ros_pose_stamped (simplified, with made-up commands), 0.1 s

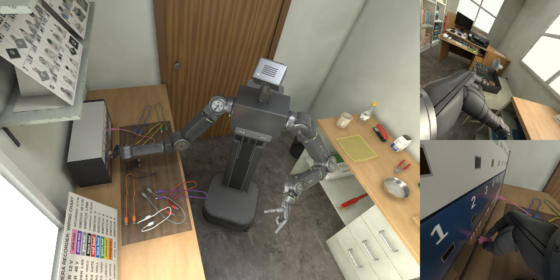R 318 -767 63, 24 -47 -85, -89 -46 0, 1, tips 12 30 104, 14 49 105, 6 38 53, -9 36 47, -18 35 43. L 501 181 201, 56 -74 -37, -76 -64 11, 61, tips 13 11 103, 13 -88 104, 5 -37 62, -8 -34 56, -18 -32 50. Base. Camera 1027 -56 1282, -64 -12 -76, -27 96 8
right_pose: {position: {x: 0.3178, y: -0.7674, z: 0.0627}, orientation: {x: 0.823, y: -0.497, z: 0.234, w: 0.144}}
right_gripper: {position: 0.0008}
right_thumb: {thumb_x: 0.0123, thumb_y: 0.0301, thumb_z: 0.1038}
right_index: {index_x: 0.0136, index_y: 0.0488, index_z: 0.1052}
right_middle: {middle_x: 0.0057, middle_y: 0.0382, middle_z: 0.0530}
right_ring: {ring_x: -0.0086, ring_y: 0.0360, ring_z: 0.0466}
right_little: {little_x: -0.0183, little_y: 0.0351, little_z: 0.0427}
left_pose: {position: {x: 0.5006, y: 0.1812, z: 0.2009}, orientation: {x: 0.763, y: -0.321, z: 0.487, w: 0.280}}
left_gripper: {position: 0.0606}
left_thumb: {thumb_x: 0.0127, thumb_y: 0.0106, thumb_z: 0.1032}
left_index: {index_x: 0.0131, index_y: -0.0883, index_z: 0.1041}
left_middle: {middle_x: 0.0047, middle_y: -0.0370, middle_z: 0.0621}
left_ring: {ring_x: -0.0085, ring_y: -0.0338, ring_z: 0.0556}
left_little: {little_x: -0.0183, little_y: -0.0324, little_z: 0.0503}
base: {forward: 0.0000, left: 0.0000, turn_left: 0.000}

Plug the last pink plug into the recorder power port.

right_pose: {position: {x: 0.3192, y: -0.7682, z: 0.0617}, orientation: {x: 0.824, y: -0.496, z: 0.234, w: 0.144}}
right_gripper: {position: 0.0003}
right_thumb: {thumb_x: 0.0148, thumb_y: 0.0481, thumb_z: 0.0964}
right_index: {index_x: 0.0167, index_y: 0.0309, index_z: 0.0970}
right_middle: {middle_x: 0.0057, middle_y: 0.0378, middle_z: 0.0532}
right_ring: {ring_x: -0.0087, ring_y: 0.0362, ring_z: 0.0463}
right_little: {little_x: -0.0178, little_y: 0.0343, little_z: 0.0435}
left_pose: {position: {x: 0.5009, y: 0.1810, z: 0.2008}, orientation: {x: 0.763, y: -0.321, z: 0.487, w: 0.280}}
left_gripper: {position: 0.0605}
left_thumb: {thumb_x: 0.0126, thumb_y: 0.0103, thumb_z: 0.1033}
left_index: {index_x: 0.0133, index_y: -0.0891, index_z: 0.1042}
left_middle: {middle_x: 0.0047, middle_y: -0.0369, middle_z: 0.0620}
left_ring: {ring_x: -0.0085, ring_y: -0.0342, ring_z: 0.0555}
left_little: {little_x: -0.0181, little_y: -0.0322, little_z: 0.0505}
base: {forward: -0.0001, left: -0.0002, turn_left: 0.000}
